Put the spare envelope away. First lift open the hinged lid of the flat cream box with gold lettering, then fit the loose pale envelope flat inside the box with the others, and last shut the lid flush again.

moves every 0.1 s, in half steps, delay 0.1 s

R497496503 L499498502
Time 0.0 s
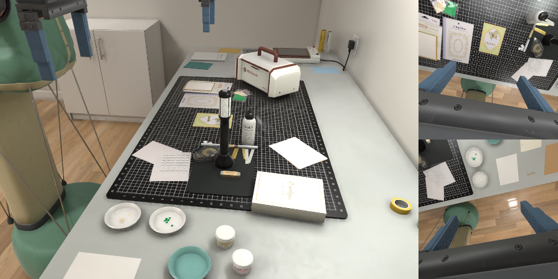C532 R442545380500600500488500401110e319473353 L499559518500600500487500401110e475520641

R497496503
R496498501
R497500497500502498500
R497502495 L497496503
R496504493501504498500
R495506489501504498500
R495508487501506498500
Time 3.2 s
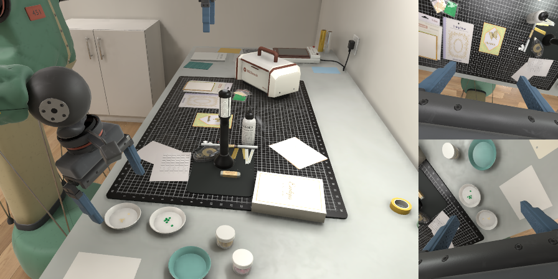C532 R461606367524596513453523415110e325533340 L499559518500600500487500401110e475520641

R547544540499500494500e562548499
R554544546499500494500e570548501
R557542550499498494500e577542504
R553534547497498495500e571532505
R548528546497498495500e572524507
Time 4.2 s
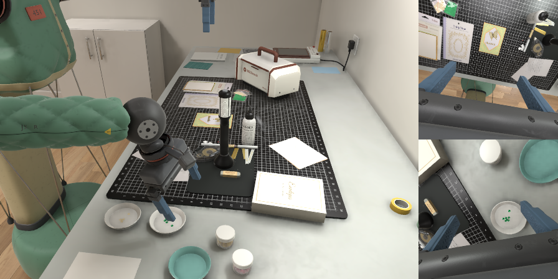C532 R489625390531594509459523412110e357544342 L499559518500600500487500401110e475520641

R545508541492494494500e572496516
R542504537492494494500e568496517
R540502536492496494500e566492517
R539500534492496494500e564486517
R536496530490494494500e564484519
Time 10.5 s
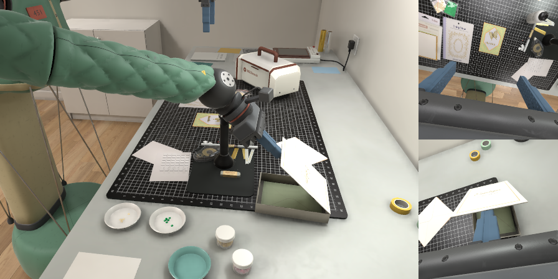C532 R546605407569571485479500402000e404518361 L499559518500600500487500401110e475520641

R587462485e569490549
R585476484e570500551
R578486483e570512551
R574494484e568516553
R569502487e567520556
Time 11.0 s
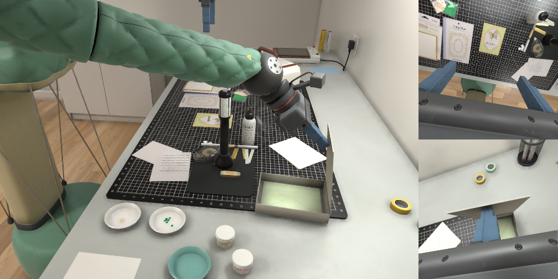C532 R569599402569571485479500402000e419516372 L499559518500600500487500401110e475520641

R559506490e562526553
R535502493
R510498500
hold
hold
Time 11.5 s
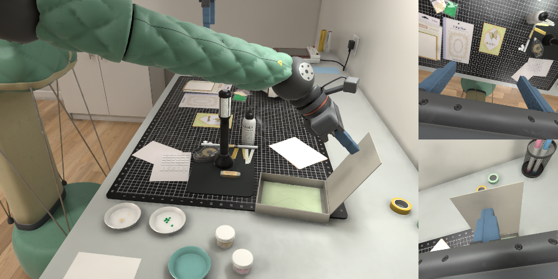C532 R580600400569571485479500402000e425518377 L499559518500600500487500401110e475520641

hold
hold
hold
hold
R497496503
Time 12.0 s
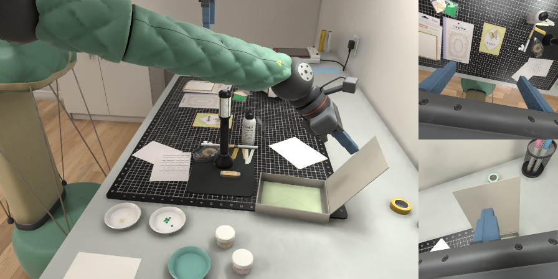C532 R580600400569571485479500402000e425518377 L499559518500600500487500401110e475520641

hold
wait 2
R493496522
R490494544
R486498569503506505500e532506531
R481504585509514512535e543502543
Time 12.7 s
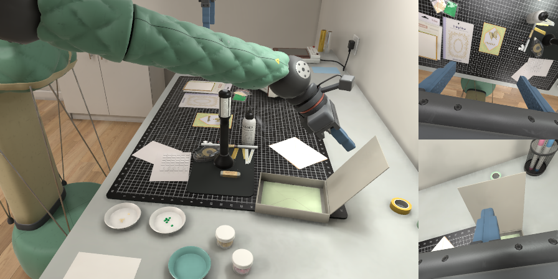C532 R579600406569571485479500402000e426517378 L499559518500600500487500401110e475520641

R483518576516528523500e557510558
R488534561524542533500e569520574
R491548541531554542500
R493554532537562549500
R493552532537560549500
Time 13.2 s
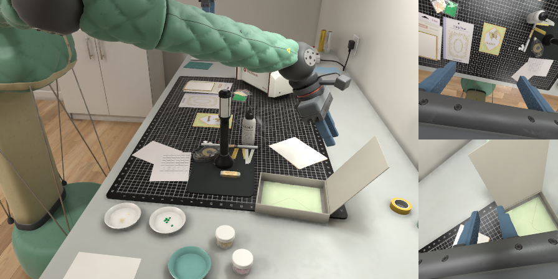C532 R576609422539591483443509418035e441522394 L499559518500600500487500401110e475520641

R491552541536558547500
R493550555527546537500
R494550569519532526500e557570610
R497546579510516514500
R498540579
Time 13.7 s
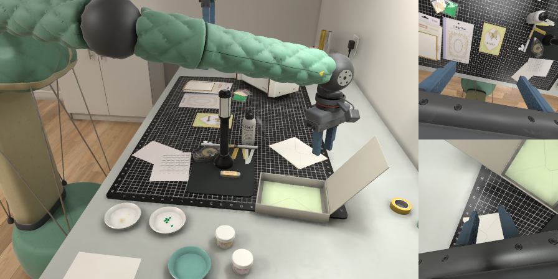C532 R576625436501600500413501451035e453536415 L499559518500600500487500401110e475519641

R497532563
R497520540
R498506519
hold
R498494499500502500500
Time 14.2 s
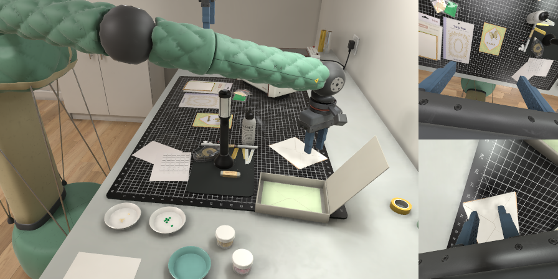C532 R576632448500600500413500451035e455540419 L499559518500600500487500401110e475520641

hold
hold
R506514482500496500500
R514532464500494498500
R514540464498494499500
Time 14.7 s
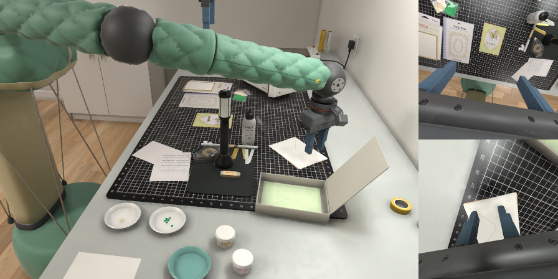C532 R577634445500600500413500450035e456544422 L499559518500600500487500401110e475520641

R508532475
R501524487500498500500
R497514497
R490504511
R486504518e511516536
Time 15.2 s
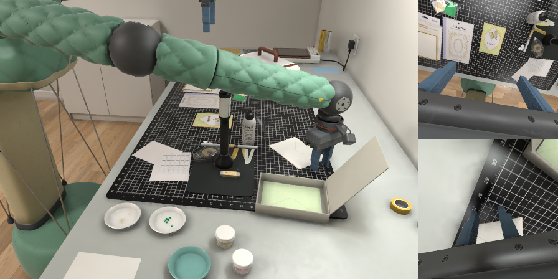C532 R579641440500600500414500448035e457549425 L499559518500600500487500401110e475519641

R481504523500504500500
R478504528500508500500
R476504528500510500500
R477504524500510500500
R477504524500510500500
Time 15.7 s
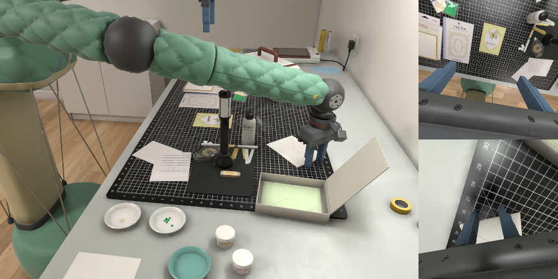C532 R575641446500600500412500453035e455545420 L499559518500600500487500401110e475520641

R477504526500510500500
R477504526500510500500
R479504524500510500500
R479504526502510501500
R479504526502508501500
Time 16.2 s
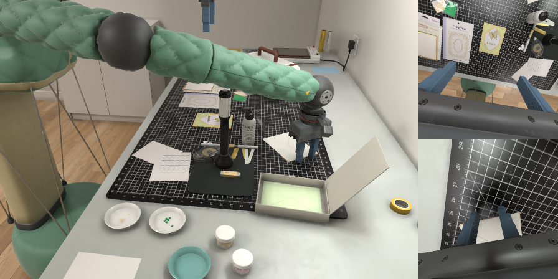C532 R571641451501600499408500461035e454543417 L499559518500600500487500401110e475520641

R478504530500508500500
R478504530500510500500
R482506527500510500500
R481506525500510500500e510512522
R482506527502508500500
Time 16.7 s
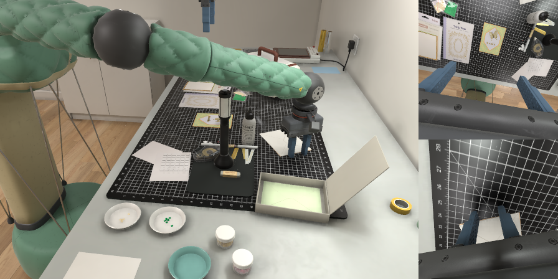C532 R566641457500600499405500470035e454541415 L499559518500600500487500401110e475520641

R483506525502508500500
R484506527500508500500
R486506526500508500500
R488506528
R491506529
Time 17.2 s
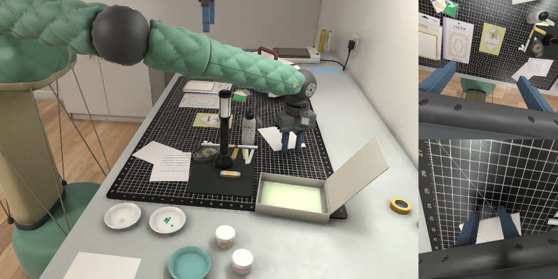C532 R563641463500600500403500477035e454540415 L499559518500600500487500401110e475520640

R490506535
R490506535
R489506538e514514534
R491506531e514514534
R491506531e511522530
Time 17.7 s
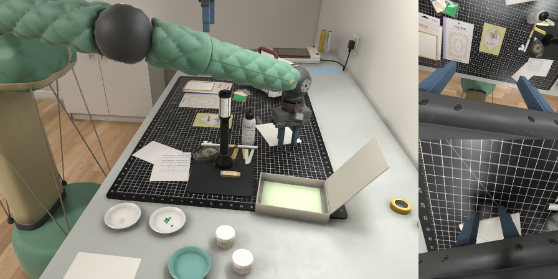C532 R561641470500600499403500477035e455538418 L499559518500600500487500401110e475520641

R490506527e513524530
R491506529
R490506527
R491506529
R492506525
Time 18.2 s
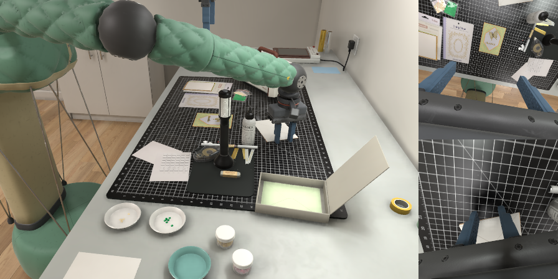C532 R560641477500600499403500477035e456538420 L499559518500600500487500401110e475520640

hold
hold
R496506501
hold
R496504501
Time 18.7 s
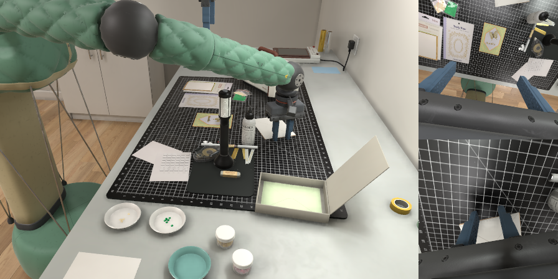C532 R559641480500600500403500477035e456538421 L499559518500600500487500401110e475520641

R496498501
R495492505
R491490523
R488488544
R483490568e518510547
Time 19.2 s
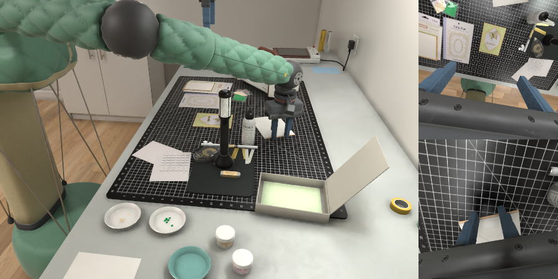C532 R558640485500600500403500477035e457537422 L499559518500600500487500401110e475520641

R480490581e522508556
R478490588e523508560
R478492588
R478490588
R478492586
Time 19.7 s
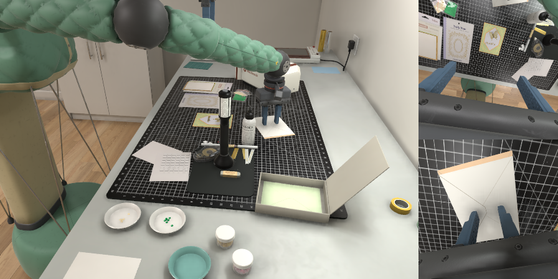C532 R552639509500600500403500477035e461536433 L499559518500600500487500401110e475520641

R479496575e516516558
R482500562e516516556
R490504535
R495508512
R498508499
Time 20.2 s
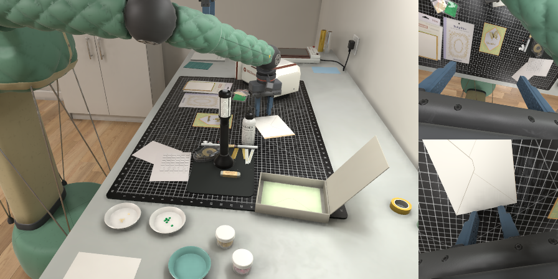C532 R549640522500600499403500477035e463536441 L499559519500600500487500401110e475520641

R498504499
R498500499
hold
hold
hold
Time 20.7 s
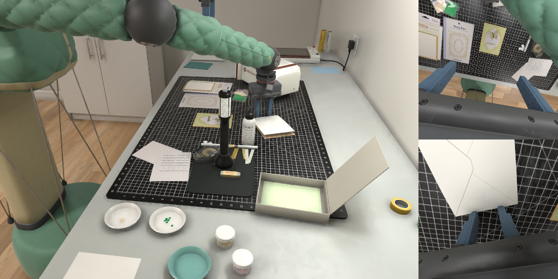C532 R549641522500600500403500477035e463537441 L499559519500600500487500401110e475520641

hold
R498494499
R497490503
R496492509
R494496516
R495502512
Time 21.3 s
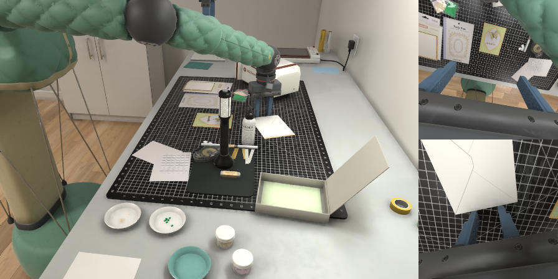C532 R549640524500600500403500477035e464537442 L499559518500600500487500401110e475520641

R497504503
hold
hold
hold
hold
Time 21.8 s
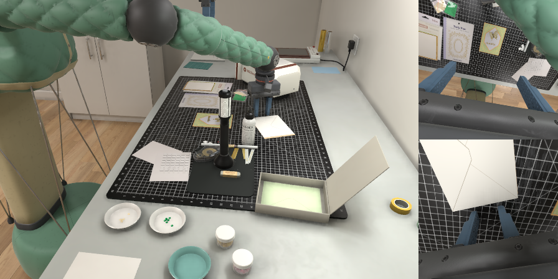C532 R549641525500600500403500477035e464537442 L499559518500600500487500401110e475520640

hold
hold
R497496497
hold
hold
R498496499
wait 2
R499496494
R500494490
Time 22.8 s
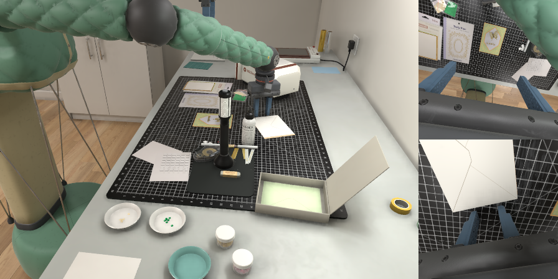C532 R549641524500600500403500477035e463537442 L499559518500600500487500401110e475520641

R499496488
R499496488
R501496487
R502496489
hold
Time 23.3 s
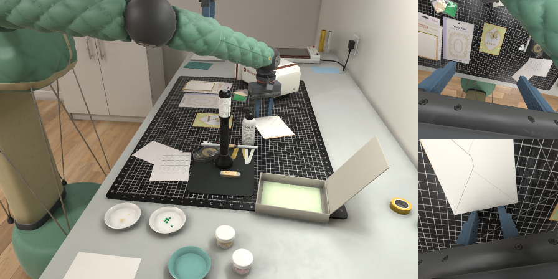C532 R549641521500600500403500477035e463537440 L499559518500600500487500401110e475520641

hold
hold
R496496501
R495494505
R495494512
R493496514e507514527
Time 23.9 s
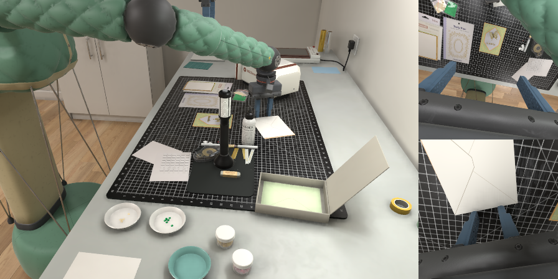C532 R549641523500600500403500477035e463537441 L499559518500600500487500401110e475520641

R496500509e507516527
hold
R499498494
R500496490
R499496488
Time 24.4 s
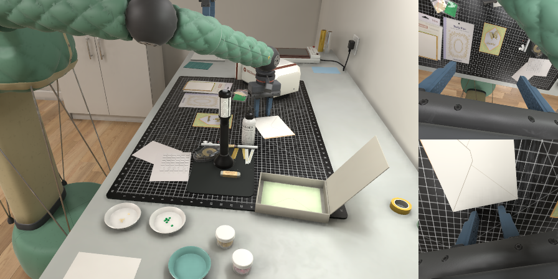C532 R549641523500600500403500477035e463537441 L499559518500600500487500401110e475520641

R499496486
R500498484
R504498481
R503496479
R502496475
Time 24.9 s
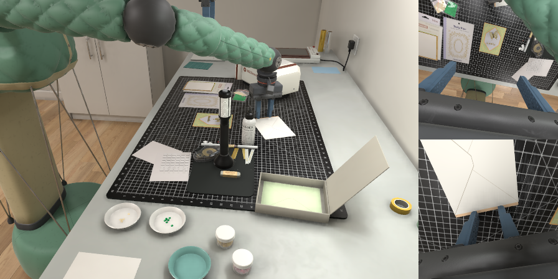C532 R550641519500600500403500477035e463537439 L499559518500600500487500401110e475520641

R504496472
R504498472
R504498472e501514506
R504496472
R504496472
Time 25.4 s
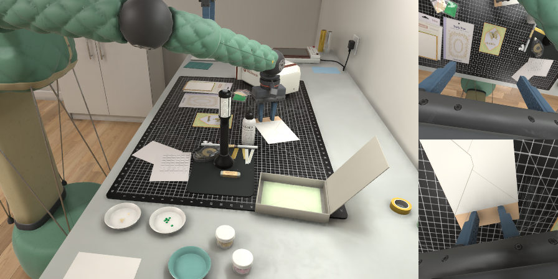C532 R551641512500600500403500477035e461537435 L499559518500600500487500401110e475520641

R504496474
R502496483
hold
hold
hold
R501496485
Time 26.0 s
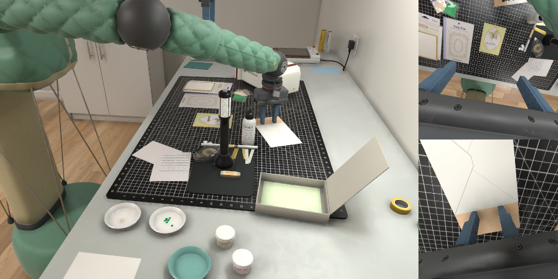C532 R552641508500600500403500477035e461537433 L499559518500600500487500401110e475520641

R504496472
R504498466500498500500
R502498467500496500500
R500498465500492500500e500516500
R498498467500490500500e498512499
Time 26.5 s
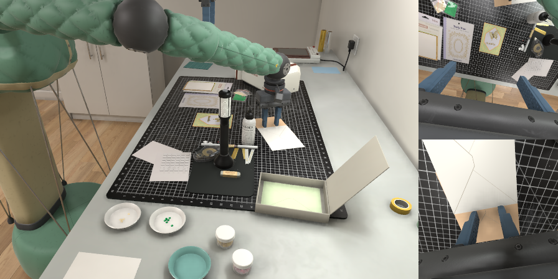C532 R553641501500600500403500475035e459537428 L499559518500600500487500401110e475520641

R498498467500488500500
R500498467500488500500
R500498467500490500500
R500498467500490498500
R500498467500488498500
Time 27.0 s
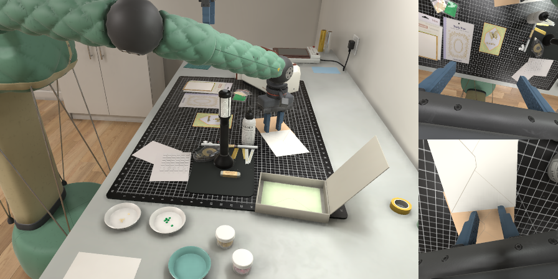C532 R554641492500600500406500465035e457537423 L499559518500600500487500401110e475520641

R502498467500488500500
R505498468500488500500
R505498470500488500500e502516508
R503498468500490500500e501516506
R505498468500490500500e499518504
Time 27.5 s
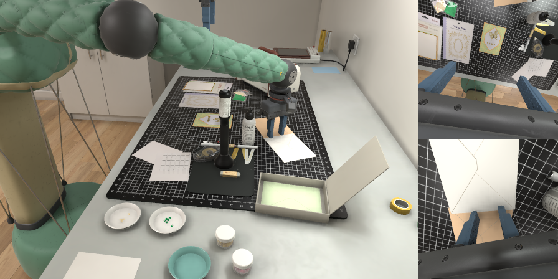C532 R555641484500600500411500454035e455537419 L499559518500600500487500401110e475520641

R507498468500490500500e502522508
R507496471500492500500e505518513
R501490485500494500500e505514513
R496484501500500500540
R495480512498514500540
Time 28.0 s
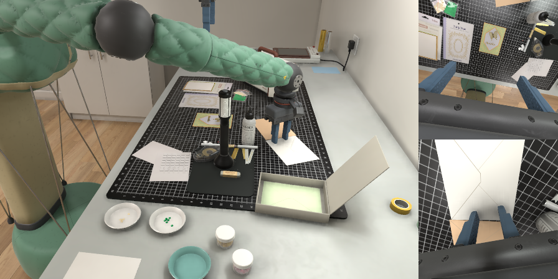C532 R557640477500600500415500448035e454537417 L499559518500600500487500401110e475520641

R496478519499526502540
R496474536499534502540
R494472551499538502540
R494478569499526502531e522504558
R492488578500510500500e526508564
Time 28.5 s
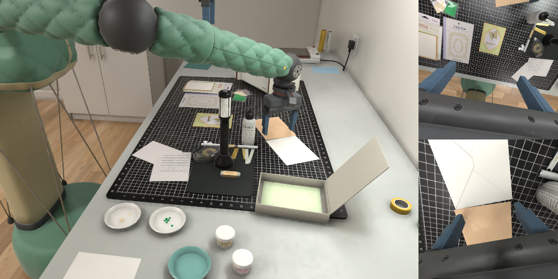C532 R556635486498600499404498473109e457534423 L499559518500600500487500401110e475520641

R494492569500502500500
R495494547
R495496524
hold
hold
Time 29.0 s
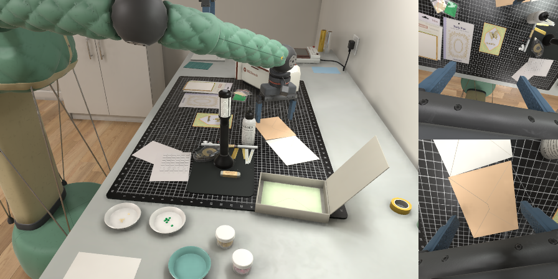C532 R555634500497600499403497475110e460533429 L499559518500600500487500401110e475520641

hold
R502516500
R504532501
R500532500
R500522498
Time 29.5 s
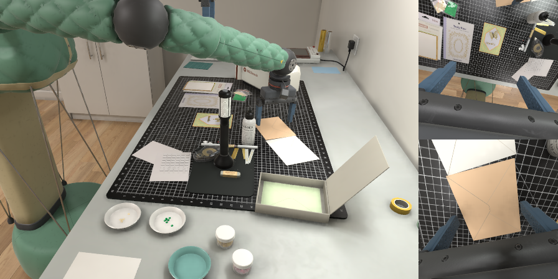C532 R556639500497600499403497475110e460537431 L499559518500600500487500401110e475520641

R498512499
hold
R493502498
R491502496
R489502497
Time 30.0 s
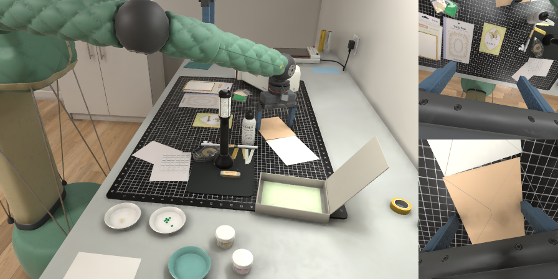C532 R556641500498600499403498475110e460538430 L499559518500600500487500401110e475520641

R487502497e501512514
R487502497500498502500
R491504496500498500500
hold
R496506499500500500500
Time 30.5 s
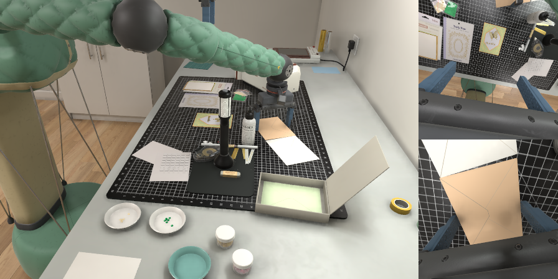C532 R554641500500600500403500474110e460537429 L499559518500600500487500401110e475520641

R496506499
R494506499
R491506498
R491506498
R491506498
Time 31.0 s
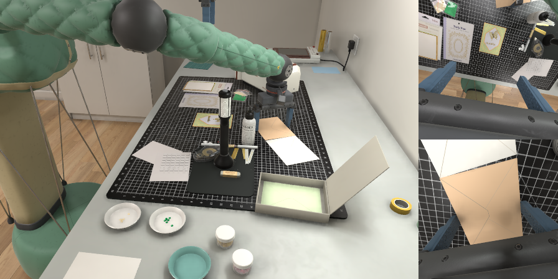C532 R554641499500600500403500475110e459537429 L499559518500600500487500401110e475520641

R491506498
R491506498
R491506498
R489506498
R491506496
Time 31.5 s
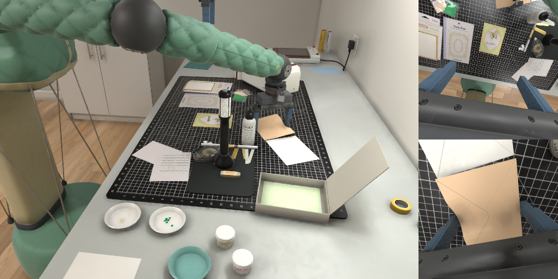C532 R553641499500600500403500474110e459537427 L499559518500600500487500401110e475520641

R491506496
hold
R493508498
R491508498
R491510498
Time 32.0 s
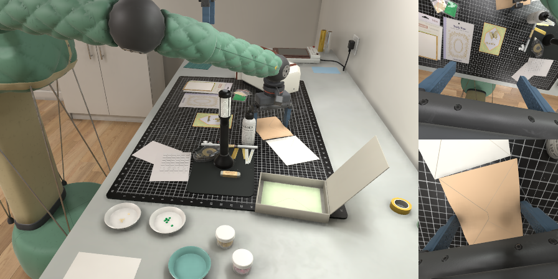C532 R552641499500600500403500475110e459537427 L499559518500600500487500401110e475520641

R491510496
hold
R493510498
R493510498
hold
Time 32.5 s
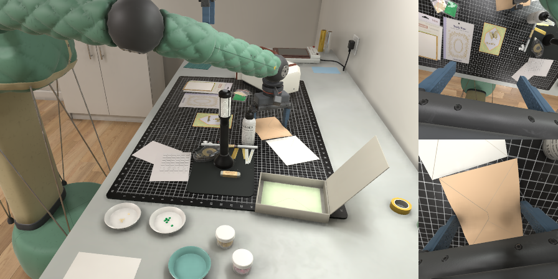C532 R551641499500600500403500475110e458537426 L499559518500600500487500401110e475520641

hold
R493508498500500500497
R493506498500500500508
R493504498
R493502498500500500508
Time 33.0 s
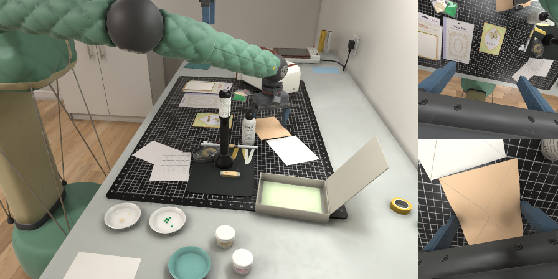C532 R551641499500600500403500474107e458536425 L499559518500600500487500401110e475520641

hold
R496500499
R496498499500500500508
hold
R496498501500500500497
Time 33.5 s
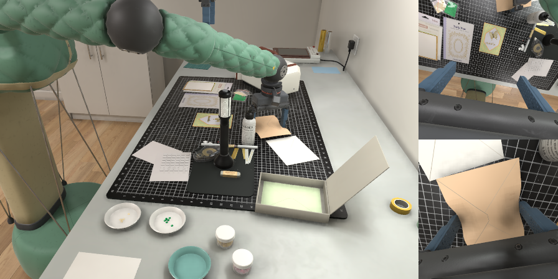C532 R550641498500600500403500474105e458536425 L499559518500600500487500401110e475520641

hold
R498498500500500500497
hold
R498498499500500500497
hold
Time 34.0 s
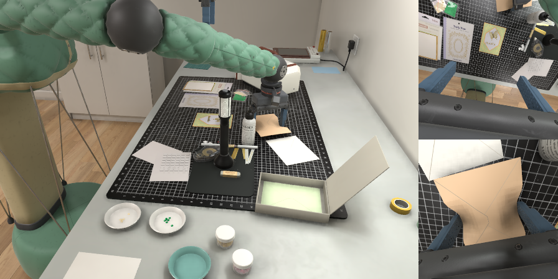C532 R550641498500600500403500474097e458536425 L499559518500600500487500401110e475520641

R498498499500500500497
hold
R498498500500500500497
hold
R498498500500500500497
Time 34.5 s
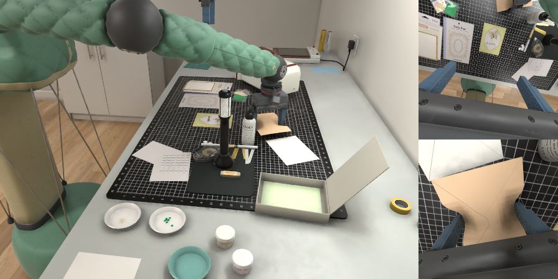C532 R550641498500600500403500474091e458536425 L499559518500600500487500401110e475520641

hold
R498498500500500500497
hold
R498498499500500500497
hold
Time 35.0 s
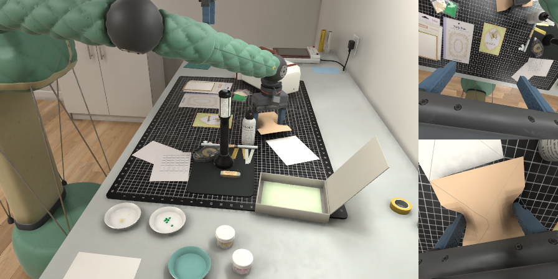C532 R550641498500600500403500474081e458536425 L499559518500600500487500401110e475520641

R498498499500500500497
hold
R498498500500500500497
hold
R498498500500500500497
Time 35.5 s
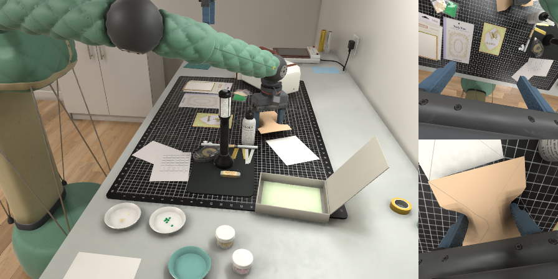C532 R550641498500600500403500474075e458536425 L499559518500600500487500401110e475520641

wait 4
R498496499
hold
R498494499
R498490500
R498486500
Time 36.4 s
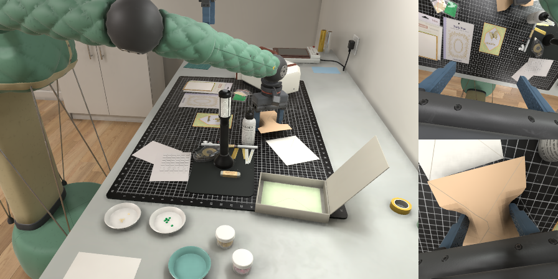C532 R550641498500600500403500474072e458536424 L499559518500600500487500401110e475520641

R498482500e506502517
R498476499
R498466499
R498462499
R498458500
